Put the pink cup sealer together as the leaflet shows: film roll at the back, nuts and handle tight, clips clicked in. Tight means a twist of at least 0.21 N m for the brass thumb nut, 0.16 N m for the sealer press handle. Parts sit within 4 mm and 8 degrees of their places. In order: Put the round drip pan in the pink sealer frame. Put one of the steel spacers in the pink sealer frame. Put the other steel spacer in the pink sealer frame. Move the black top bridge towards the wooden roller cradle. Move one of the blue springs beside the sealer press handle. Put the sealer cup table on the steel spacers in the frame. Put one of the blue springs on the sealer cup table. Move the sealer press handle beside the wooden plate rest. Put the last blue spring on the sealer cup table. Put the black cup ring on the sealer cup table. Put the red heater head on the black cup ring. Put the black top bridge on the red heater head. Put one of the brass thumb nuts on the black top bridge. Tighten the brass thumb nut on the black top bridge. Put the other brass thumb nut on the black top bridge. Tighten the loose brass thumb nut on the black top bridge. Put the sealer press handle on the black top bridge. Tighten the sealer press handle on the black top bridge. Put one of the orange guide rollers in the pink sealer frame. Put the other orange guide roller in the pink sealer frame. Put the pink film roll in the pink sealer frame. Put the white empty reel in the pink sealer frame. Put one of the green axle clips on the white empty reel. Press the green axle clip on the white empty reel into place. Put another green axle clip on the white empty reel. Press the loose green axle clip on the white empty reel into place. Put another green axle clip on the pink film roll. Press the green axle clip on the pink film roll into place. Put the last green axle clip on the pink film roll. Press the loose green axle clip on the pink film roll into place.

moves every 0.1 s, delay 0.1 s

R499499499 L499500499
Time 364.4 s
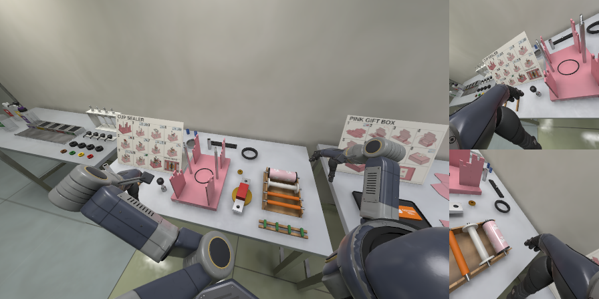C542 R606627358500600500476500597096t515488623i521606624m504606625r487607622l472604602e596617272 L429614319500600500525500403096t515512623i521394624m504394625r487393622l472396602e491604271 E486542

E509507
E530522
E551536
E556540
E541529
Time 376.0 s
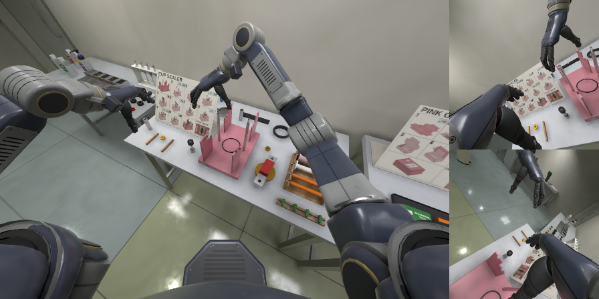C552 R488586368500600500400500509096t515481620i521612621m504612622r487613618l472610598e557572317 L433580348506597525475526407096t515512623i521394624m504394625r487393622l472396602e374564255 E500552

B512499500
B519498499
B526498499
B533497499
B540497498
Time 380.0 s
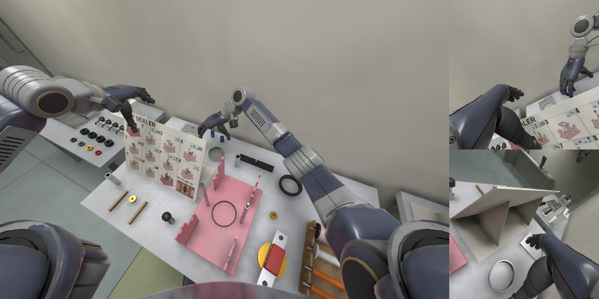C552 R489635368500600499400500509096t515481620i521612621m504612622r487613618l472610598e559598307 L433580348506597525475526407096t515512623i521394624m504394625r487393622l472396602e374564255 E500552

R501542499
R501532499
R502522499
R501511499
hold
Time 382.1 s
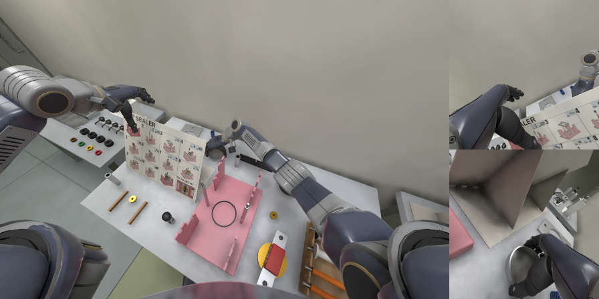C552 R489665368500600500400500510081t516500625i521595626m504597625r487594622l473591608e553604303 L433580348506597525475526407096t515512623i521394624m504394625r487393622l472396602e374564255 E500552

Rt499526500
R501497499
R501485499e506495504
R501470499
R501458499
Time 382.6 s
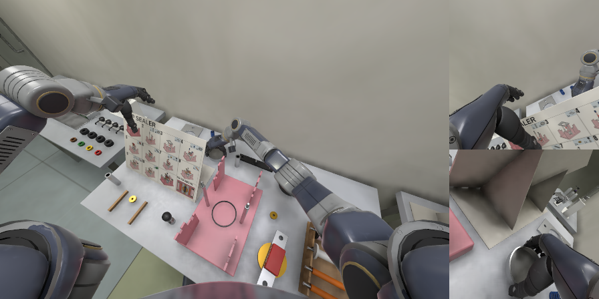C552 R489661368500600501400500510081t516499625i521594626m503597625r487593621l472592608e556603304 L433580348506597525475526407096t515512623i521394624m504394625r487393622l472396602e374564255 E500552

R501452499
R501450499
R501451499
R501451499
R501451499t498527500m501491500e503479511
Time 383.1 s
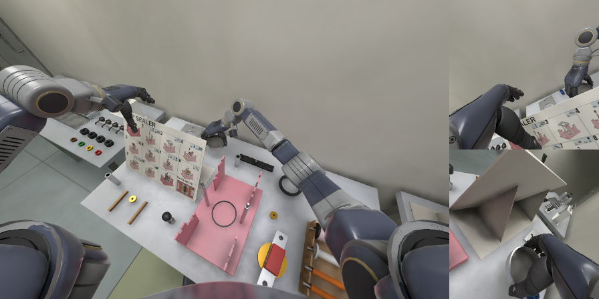C552 R489635368500600501400500510081t516499625i521594626m503597625r487593621l472592608e560596308 L433580348506597525475526407096t515512623i521394624m504394625r487393622l472396602e374564255 E500552

R501454499e502478511
R501459499e500480510
R500469499
R500478499
R501488499
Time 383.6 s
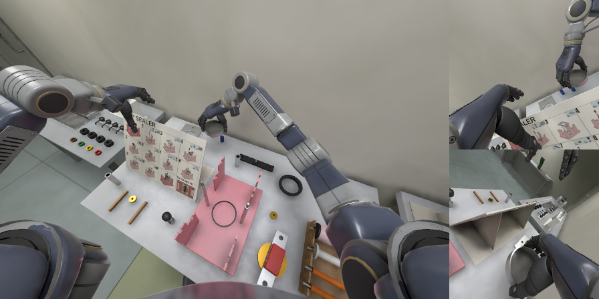C552 R489614368500600501400500510081t514499625i521594626m504597625r487593621l472592608e560587312 L433580348506597525475526407096t515512623i521394624m504394625r487393622l472396602e374564255 E500552

hold
hold
hold
B497501496
B489505485
B477510470
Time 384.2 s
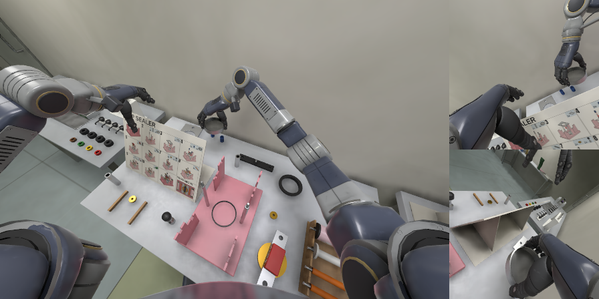C552 R489612368500600500400500510081t514499625i521594626m504597625r487593621l472592608e560587310 L433580348506597525475526407096t515512623i521394624m504394625r487393622l472396602e374564254 E500552

B466516455
B457521443
B452524435
B449525431
Rt500527500 B449525431
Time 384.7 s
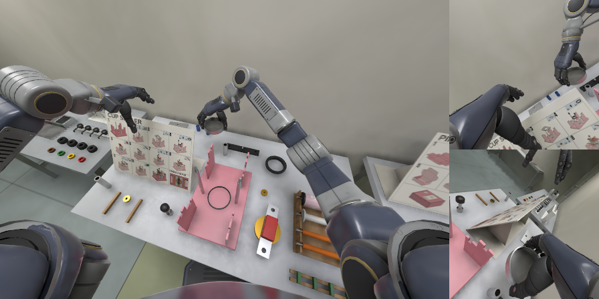C552 R489612368500600501400500510081t514499625i521594626m504597625r487593621l472592608e561587308 L433579347506597525475526407096t515512623i521394624m504394625r487393622l472396602e374564255 E500552

B452524435
B458521443
B466516453
B476511467
B487506483
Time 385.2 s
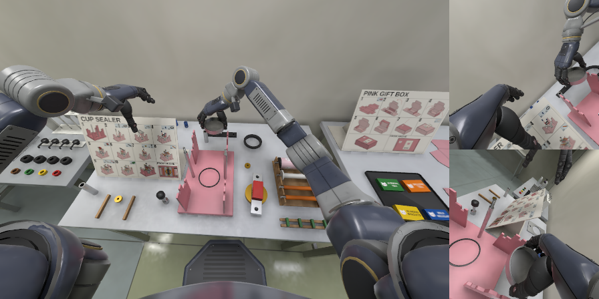C552 R489612369500600501400500510081t514499625i521594626m504597625r487593621l472592608e561587312 L433579348506597525475526407096t515512623i521394624m504394625r487393622l472396602e375564257 E500552

hold
hold
hold
hold
Rt501526500
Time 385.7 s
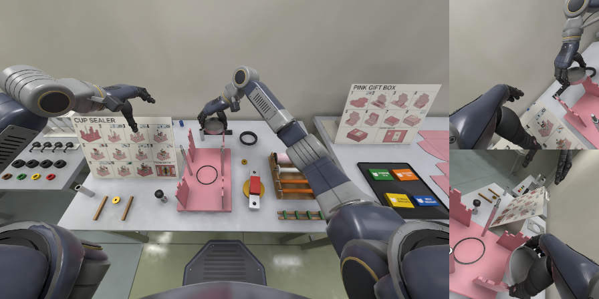C552 R489612368500600500400500510081t514499625i521594626m504597625r487593621l472592608e560587312 L433580348506597525475526407096t515512623i521394624m504394625r487393622l472396602e374564254 E500552

hold
hold
hold
hold
R501499498500501500500
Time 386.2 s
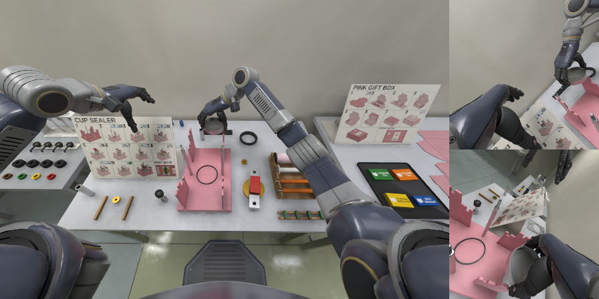C552 R489612368500600500400500510081t515499625i521594626m504597625r487593621l472592608e560587312 L433580348506597525475526407096t515512623i521394624m504394625r487393622l472396602e374564255 E500552

R499497492500508500500
R497495487500515500500
R495493483500520500500
R495492481500523500500
R494492480500524500500
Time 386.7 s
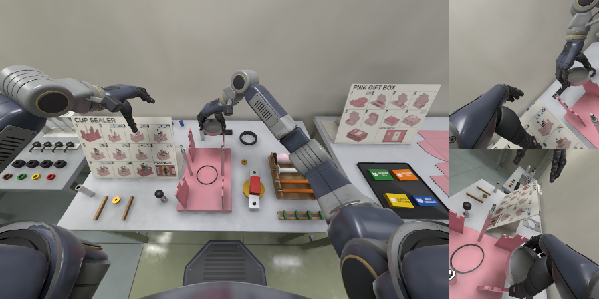C552 R487610363501600500406500534081t515499625i521594626m504597625r487593621l472592608e564592309 L433580348506597525475526407096t515512623i521394624m504394625r487393622l472396602e374564255 E500552

R494492480500524500500
R494492480500524500500
R494492480500525500500
R494492480500525500500e493499502
R494492481500524500500e490497503
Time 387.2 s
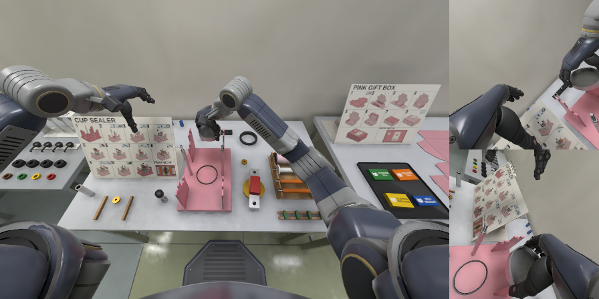C552 R483606352501600501431500573081t515499625i521594626m504597625r487593621l472592608e563595308 L433580348506597525475526407096t515512623i521394624m504394625r487393622l472396602e374564255 E500552

R494492481500524500500e485496504
R494493480500524500500e481496504
R494498480500524500500e479497503
R494505481500524500500e479500500
R495520481499523500500e481508495
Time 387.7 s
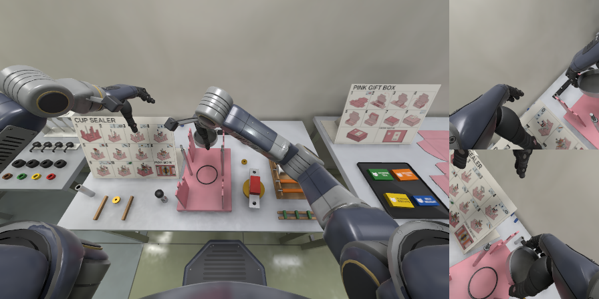C552 R480604342500600501470499596081t515499625i521594626m504597625r487593621l472592608e553594309 L433580348506597525475526407096t515512623i521394624m504394625r487393622l472396602e374564255 E500552

R495534482499521500500e484517490
R497545488500516500500e493522487
R499550493500509500500
R500553496500504500500
R501552497
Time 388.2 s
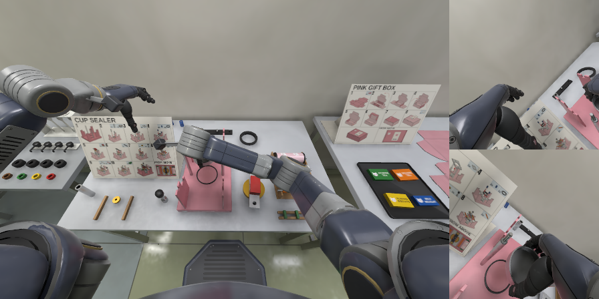C552 R478626336500600500499500600081t515499625i521594626m504597625r487593621l472592608e551606302 L433580348506597525475526407096t515512623i521394624m504394625r487393622l472396602e375564255 E500552

R501550498e509518484
R501546499e507514487
R501536500e505511489
R501524499e502507492
R501511499
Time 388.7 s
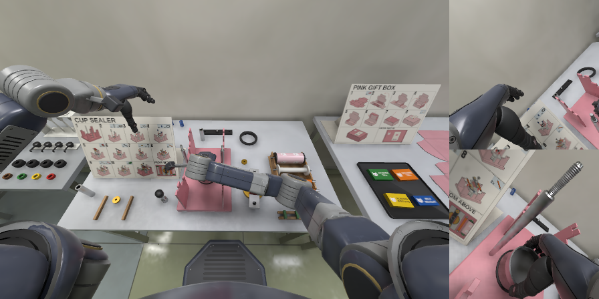C552 R477650336501600500500500600081t515499625i521594626m504597625r487593621l472592608e554613295 L433580348506597525475526407096t515512623i521394624m504394625r487393622l472396602e374564255 E500552

R501503499
hold
hold
R501500499
R501503499500500501500
R501505499
